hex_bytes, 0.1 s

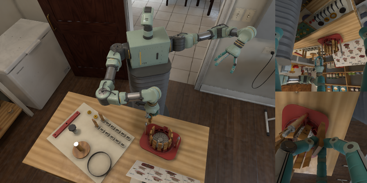R 47 1066 568, -3 100 -1, 64 3 77, 6, tips 0 -14 147, 8 6 144, -7 6 144. L 539 917 865, -49 82 -31, 81 29 -51, 142, tips 0 82 147, 71 -41 147, -71 -41 147. Base. Camera 1279, -3 81 58, 100 4 0

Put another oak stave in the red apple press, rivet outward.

6C3856855809803812FF5800800800800800800800800800800800800800800800000800800800800800800800800800800800800
